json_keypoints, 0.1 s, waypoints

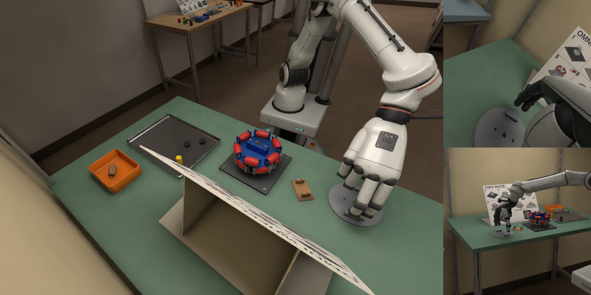R 623 365 57, 1 -1 -100, 100 -3 1, 111, tips 21 0 177, 34 132 178, 9 133 178, -14 57 94, -30 55 85. Camera 1068 231 555, -59 -40 -71, -52 85 -5
{"arm": {"points": [621.4, 365.7, 177.1, 557.2, 366.7, 56.3, 688.6, 363.3, 58.0], "thumb": [21.1, -0.1, 176.5], "index": [33.7, 132.4, 178.0], "middle": [9.1, 132.7, 177.7], "ring": [-14.0, 57.1, 93.9], "little": [-30.2, 55.3, 84.8]}}

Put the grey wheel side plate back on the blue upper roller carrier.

{"arm": {"points": [622.0, 366.0, 161.9, 557.7, 367.0, 41.4, 688.1, 363.6, 42.5], "thumb": [21.2, -0.2, 176.6], "index": [33.7, 131.6, 178.0], "middle": [9.1, 131.8, 177.7], "little": [-30.6, 55.6, 84.5]}}
